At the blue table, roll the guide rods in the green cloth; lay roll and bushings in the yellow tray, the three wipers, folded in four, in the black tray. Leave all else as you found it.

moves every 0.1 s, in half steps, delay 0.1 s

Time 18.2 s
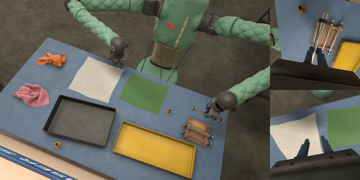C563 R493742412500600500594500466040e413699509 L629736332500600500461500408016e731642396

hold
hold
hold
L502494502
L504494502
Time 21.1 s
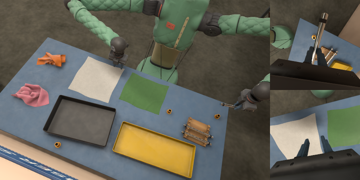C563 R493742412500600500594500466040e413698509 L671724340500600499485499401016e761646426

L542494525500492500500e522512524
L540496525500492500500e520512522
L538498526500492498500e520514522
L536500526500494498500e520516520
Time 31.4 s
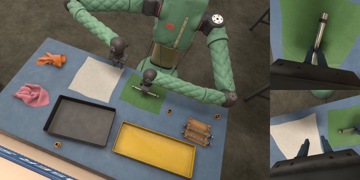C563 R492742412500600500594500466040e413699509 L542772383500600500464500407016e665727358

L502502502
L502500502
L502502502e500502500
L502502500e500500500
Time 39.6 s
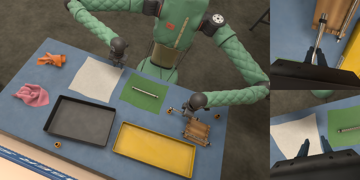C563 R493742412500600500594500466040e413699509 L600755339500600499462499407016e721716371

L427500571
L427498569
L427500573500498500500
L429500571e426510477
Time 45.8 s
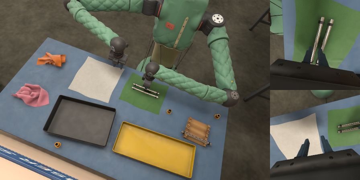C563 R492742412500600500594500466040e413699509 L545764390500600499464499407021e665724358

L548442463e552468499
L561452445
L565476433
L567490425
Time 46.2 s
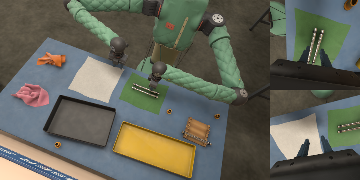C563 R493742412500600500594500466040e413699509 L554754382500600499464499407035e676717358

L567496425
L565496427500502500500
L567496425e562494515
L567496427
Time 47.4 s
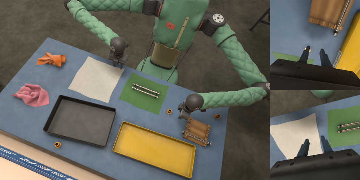C563 R493742412500600500594500466040e413699509 L596753333500600500462500407035e716715369

L567496425e522498510
L567496425e518496508
L567498427
L563508431
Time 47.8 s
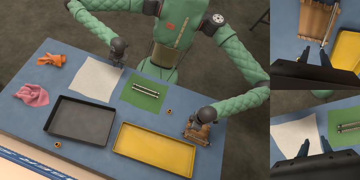C563 R493742412500600500594500466040e413699509 L611753317500600501461501408035e723714372

L555526439
L537548458
L516558482
L504556498
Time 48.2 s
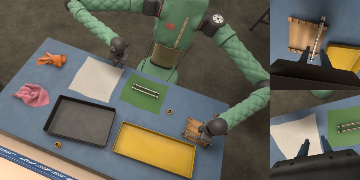C563 R493742412500600500594500466040e413699509 L622759304500600501461501408035e727716374

L502544502e492516498
L500530502
L500514502
hold
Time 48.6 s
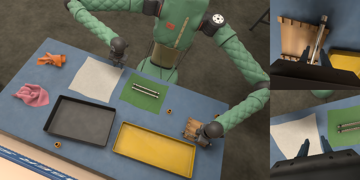C563 R493742412500600500594500466040e413699509 L623769303500600500461500408035e727719375

L500498502
hold
L500498502
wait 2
L500496502
L498496502
hold
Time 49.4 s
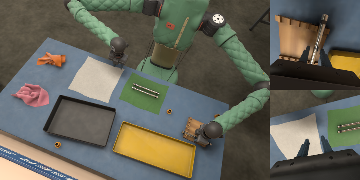C563 R493742412500600500594500466040e413699509 L622770303500600500461500408035e727720375

hold
hold
L502498502500502500465
hold
hold
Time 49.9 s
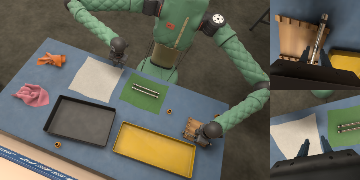C563 R493742412500600500594500466040e413699509 L622770303500600500461500408034e727720375

L500496502
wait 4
L500482502
L498464504
L496432506
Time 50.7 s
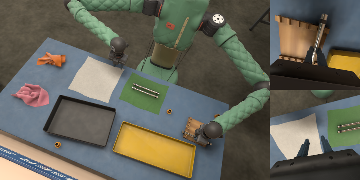C563 R493742412500600500594500466040e413699509 L622769303500600501461500408016e727720375

L490408514
L470422538e478474486
L447454559
L433480571500498498500
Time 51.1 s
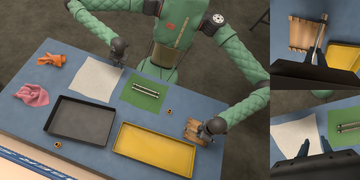C563 R493742412500600500594500466040e413699510 L619755307500600500461500408016e726714374

L429492575
L429498577
L431496577e454506479
L431494577500498502500e452504479
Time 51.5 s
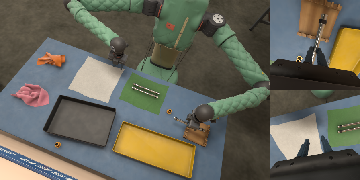C563 R493742412500600500594500466040e413699509 L604753322501600500462500408016e719715370

L433496577e450504479
L433498577
L431496575
L431496575
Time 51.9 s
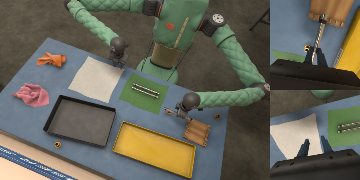C563 R493742412500600500594500466040e413699509 L589753338500600500463500407016e711715367

L431498577
L431498579500498500500e428504479
L433496575e430504481
L431496577e424504481
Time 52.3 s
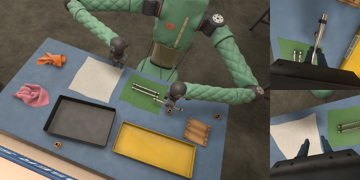C563 R492742412500600500594500466040e413699509 L574753354500600500463500407016e698716362

L433496575
L431496577
L431494577
L435500577500498500500
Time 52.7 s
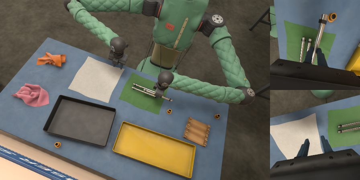C563 R492742412500600500594500466040e413700509 L558753370500600500463500407016e682717358

L437506575
L451526557
L472544534
L490546514e484530504
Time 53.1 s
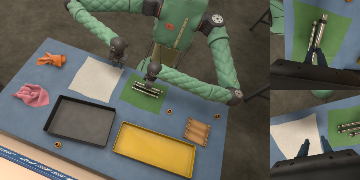C563 R492742413500600500594500466040e413700509 L544756385501600499464500407016e665719357

L500540504e496524504
L504526502e502516502
L502516502
L500502502
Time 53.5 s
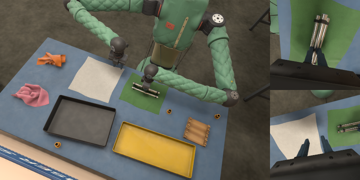C563 R493742412500600500594500466040e413699509 L543766386501600500464500407016e664724358

hold
hold
hold
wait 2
L504496500
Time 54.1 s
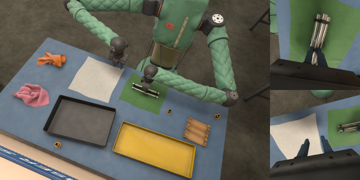C563 R492742412500600500594500466040e413699509 L543767387501600500464500407016e664724358

L506496500
hold
hold
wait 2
L502500500
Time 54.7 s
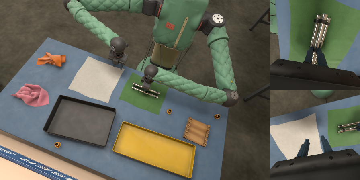C563 R492742412500600500594500466040e413699509 L543767386501600500464500407016e665724358

L502502500
L502504502500500502500
L502502502
L502502500
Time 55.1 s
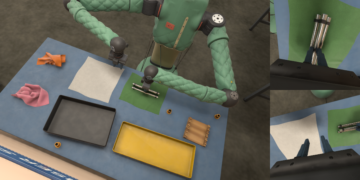C563 R492742412500600500594500466040e413699509 L543768386500600500464500407016e665725358

L502502500
L502504502
L502502502
L502502502
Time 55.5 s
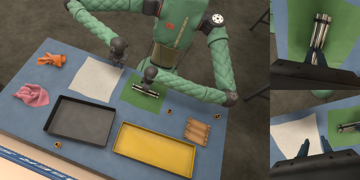C563 R492742412500600500594500466040e413699509 L543770386500600500464500407016e665726358

L502500500
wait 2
L504496502
hold
L502498502500500500510
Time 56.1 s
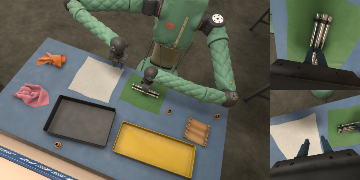C563 R492742412500600500594500466040e413699509 L543771386500600500464500407016e665726358

L502498500500500500508
L502496500
L502506500
hold
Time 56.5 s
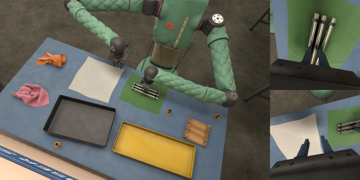C563 R492742413500600500594500466040e413699509 L543771387500600500464500407024e665726358

L502498500500500500492
hold
hold
hold
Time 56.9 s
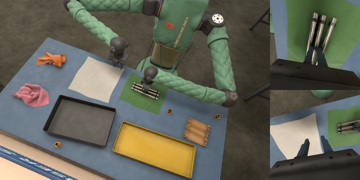C563 R492742412500600500594500466040e413699509 L543771386500600500464500407016e665727358

hold
R506498502500500500505 L508492502500496500529
R510502502 L514486502500488500500
R520506504 L524476502500478500500
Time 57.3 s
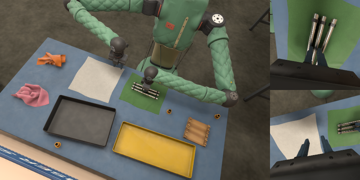C563 R493742413500600500594500466040e413699509 L544770386500600500466500406016e666726358

R526508506 L534470504500470500500
R530510506 L538464504500466502500
R528510506 L538466502500466500500
R526510506 L538468504500466500500
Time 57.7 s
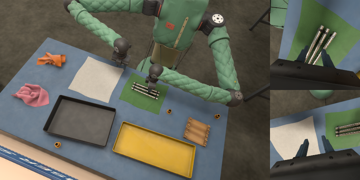C563 R498745414500600500594500466045e414700506 L550764387499600500488500401045e671725358

R528510506500502500500 L536468506500466500500
R530510506 L536474506500466500500
R530510506 L534478506502466500500
R528512506 L532484508502466500500
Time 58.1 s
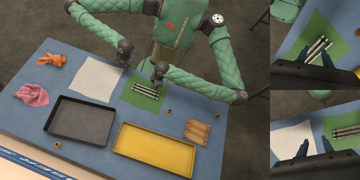C563 R503748415500600500594500465045e414701503 L558759388500600499513500401045e678722359

R528512506 L530488510500464500500
R528512506 L530492512500464500500e518496504
R528510506 L530494512500466500500
R528510506 L528496512500466500500
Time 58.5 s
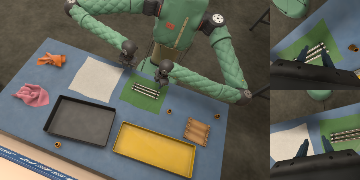C563 R509751416500600500594500465045e415702500 L564757390500600500539500408045e683722359

R528510504 L526498514500466500500
R528510504 L526500512500466500500
R528510506498502500500e508502476 L526504514500466500500
R530510508 L526504514500466500500
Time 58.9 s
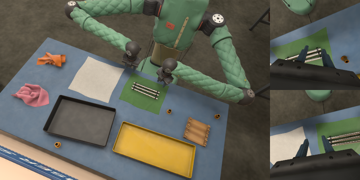C563 R514754417500600500594500465045e416703495 L569757393500600500561500421045e688722360

R528510506 L524502514500466500500
R528512506 L526504514502466500500
R528510506 L526504514502466500500
R528510506 L526504514500466500500
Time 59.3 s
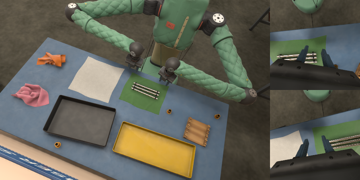C563 R520757418500600500593500464045e418703491 L574758396500600500579500439045e693723362

R528510506 L524504514500466500500
R524508504 L520502512500472500500
R520506504 L518502512500478500500
R514504504 L512500508500484500500
